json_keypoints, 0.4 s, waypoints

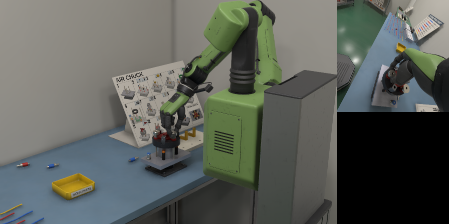R 425 -221 149, -1 0 -100, 35 94 0, 6, tips 5 32 124, 24 62 126, 7 45 69, -10 42 61. Base. Camera -526 1095 778, 56 -76 -32, -80 -59 0
{"arm": {"points": [426.2, -221.2, 268.7, 420.1, -233.2, 148.8, 429.1, -208.8, 148.7], "thumb": [5.2, 32.5, 123.7], "index": [23.7, 61.8, 125.9], "middle": [6.7, 45.2, 69.3], "ring": [-10.3, 41.8, 61.3]}, "base": [0.0, 0.0, 0.000]}

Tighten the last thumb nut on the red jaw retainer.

{"arm": {"points": [426.2, -221.4, 268.8, 421.2, -230.6, 148.8, 428.2, -211.9, 148.8], "thumb": [16.2, 40.5, 120.8], "index": [16.8, 54.0, 122.9], "middle": [6.7, 45.2, 68.6], "ring": [-10.3, 41.8, 61.4]}}
